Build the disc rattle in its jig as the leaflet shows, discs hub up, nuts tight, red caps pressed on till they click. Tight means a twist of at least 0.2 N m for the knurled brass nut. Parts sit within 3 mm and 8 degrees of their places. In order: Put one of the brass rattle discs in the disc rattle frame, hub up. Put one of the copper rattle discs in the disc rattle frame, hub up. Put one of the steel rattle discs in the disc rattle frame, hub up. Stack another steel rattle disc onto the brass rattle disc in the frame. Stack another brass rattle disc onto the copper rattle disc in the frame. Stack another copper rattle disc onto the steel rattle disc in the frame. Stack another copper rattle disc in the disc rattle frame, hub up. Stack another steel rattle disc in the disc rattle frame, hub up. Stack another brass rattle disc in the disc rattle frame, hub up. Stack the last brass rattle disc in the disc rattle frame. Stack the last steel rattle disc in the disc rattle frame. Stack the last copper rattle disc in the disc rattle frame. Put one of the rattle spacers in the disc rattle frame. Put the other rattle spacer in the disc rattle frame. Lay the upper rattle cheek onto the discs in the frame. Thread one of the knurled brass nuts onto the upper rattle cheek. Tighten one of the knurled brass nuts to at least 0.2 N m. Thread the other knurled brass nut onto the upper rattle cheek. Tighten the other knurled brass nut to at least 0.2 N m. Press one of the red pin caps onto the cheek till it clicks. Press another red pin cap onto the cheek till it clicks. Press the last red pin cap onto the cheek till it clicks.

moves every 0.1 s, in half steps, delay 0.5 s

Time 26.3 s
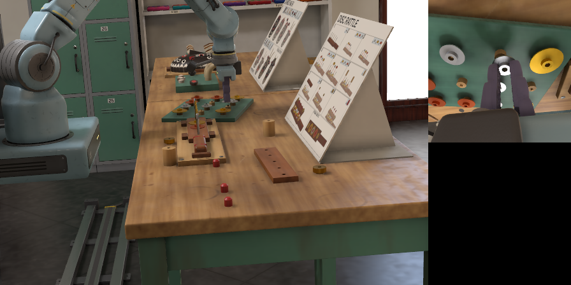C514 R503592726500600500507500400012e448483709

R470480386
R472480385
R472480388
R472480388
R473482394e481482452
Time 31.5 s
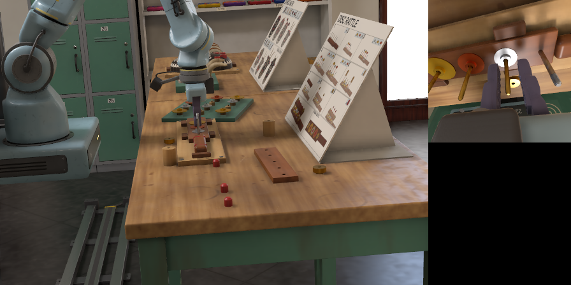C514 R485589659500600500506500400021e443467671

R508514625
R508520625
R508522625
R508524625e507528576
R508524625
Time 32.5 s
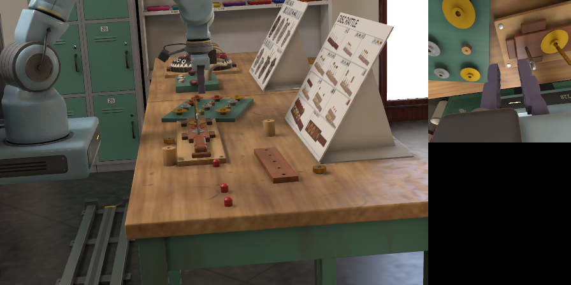C514 R488582706500600500506500400021e437469696

R500518510
hold
hold
hold
hold
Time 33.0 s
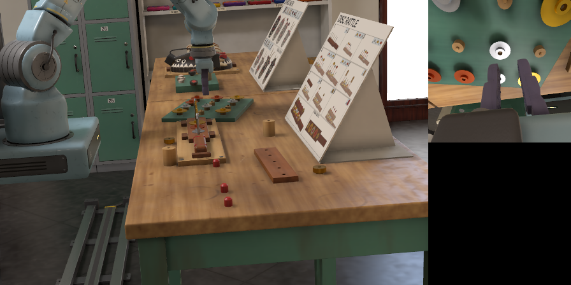C514 R490589733500600500506500400021e439478712

R500500500
R500504500
R502514499
R502522499
R502524499
R500518497500500500496
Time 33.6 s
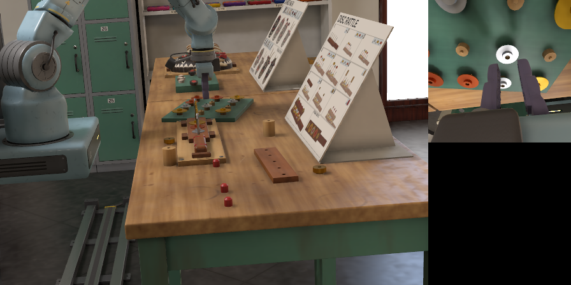C514 R489591735500600500506500400021e440479713

R499512496
R500506497
hold
hold
R500502500500500500491
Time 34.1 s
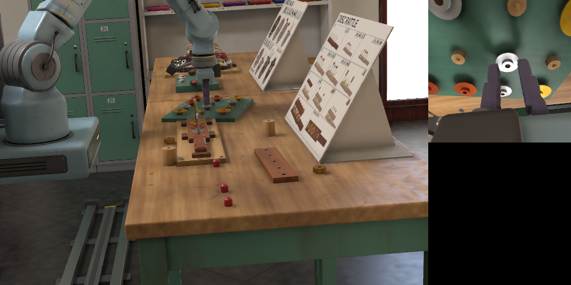C514 R490596734500600500506500400021e442481714

R500502500500500500491
R500502500500500500487
hold
hold
R500502500
hold
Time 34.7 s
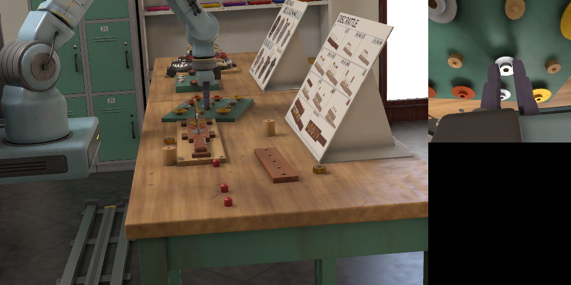C514 R490597734500600500506500400013e443482715

hold
R499484496
R498468484
R494456453
R490454421
R489454395
R485460383
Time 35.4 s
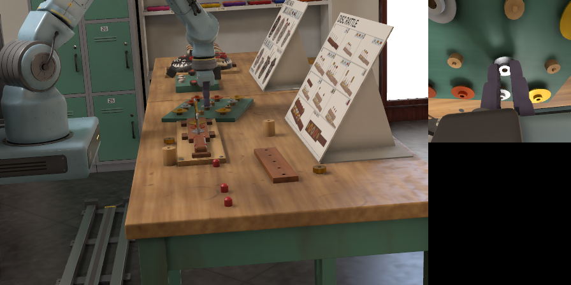C514 R490597734500600500506500400012e442481714

R486464377
R485468378
R486476387
R488486400
R492502430
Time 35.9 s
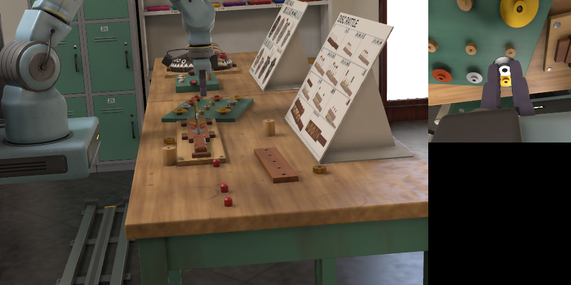C514 R488586718500600500506500400012e438472703

R496516463
R499516488
hold
hold
hold
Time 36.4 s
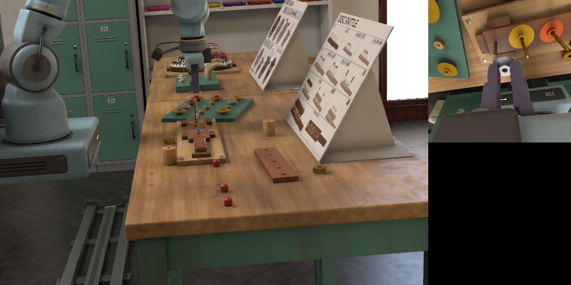C514 R484579685500600500506500400012e434463682

R502506499
R504512499
R503514500
R500510500
R499506498
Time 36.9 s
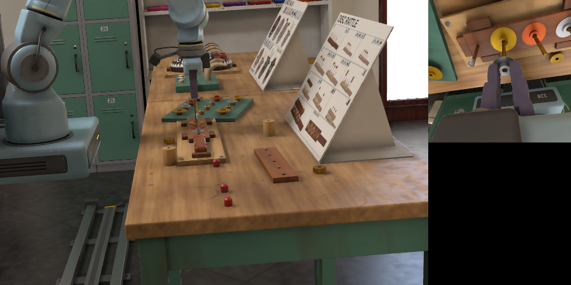C514 R484581682500600500506500400012e436464682

hold
hold
hold
R500528500
R500554500
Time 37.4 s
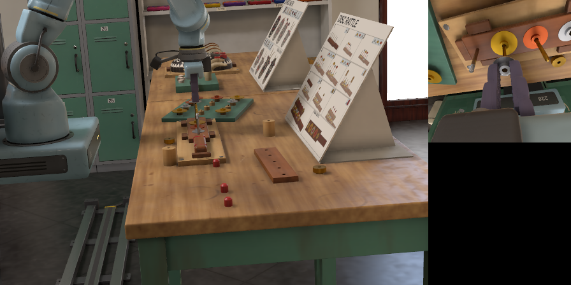C514 R484584682500600500506500400012e438465682

R503556500
R500538500
R498518501
R500506500
hold
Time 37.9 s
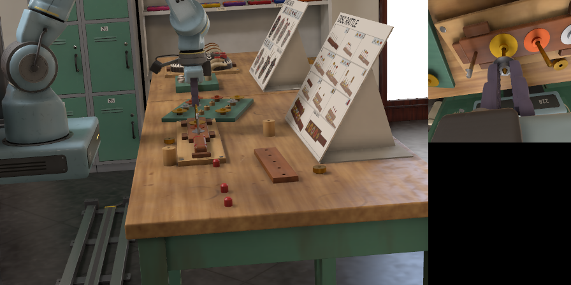C514 R484590682500600500506500400012e443468683

hold
R500500500500500500510
R500500500500500500509
hold
hold
hold
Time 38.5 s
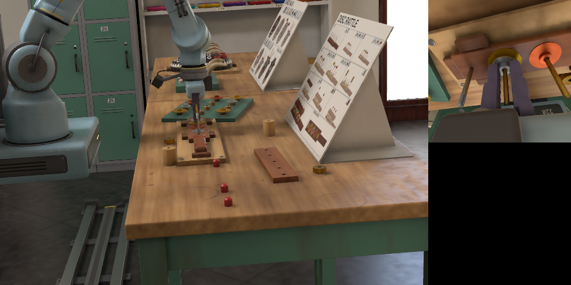C514 R484595682500600500506500400012e447471683

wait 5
R500476503
R499452506e460474509
R500436507e449468507
R505436511
R511448522
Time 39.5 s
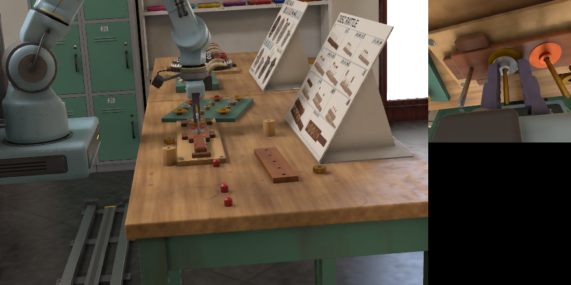C514 R484595682500600500506500400021e447471683

R518466539
R532492563
R541512581
R545528591
R546534592
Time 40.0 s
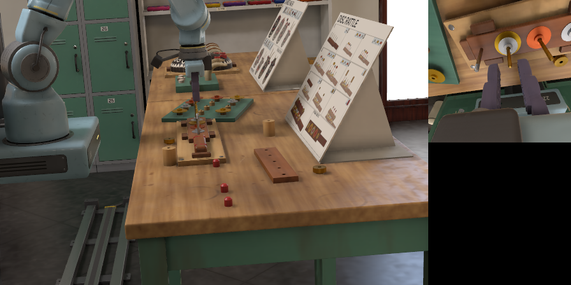C514 R485580685500600500506500400021e435464684

R541536581
R533536567
R521534544
R511530522
R505518507
